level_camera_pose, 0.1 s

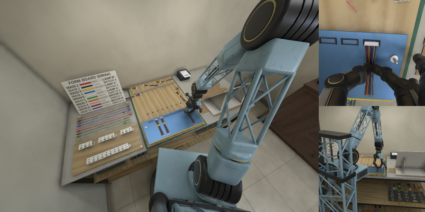R 263 776 504, 0 100 -2, 93 1 38, 0, tips 0 -11 176, 30 95 177, 0 9 178, -30 97 176. Base. Head 7 54. Camera 827, 0 81 59, 100 0 0
R566694376500600498593501538000t500500500i500500500m500500500r500500500 B500500500 E500500

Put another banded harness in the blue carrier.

R566696376500600498593501538000t500512495m500482492
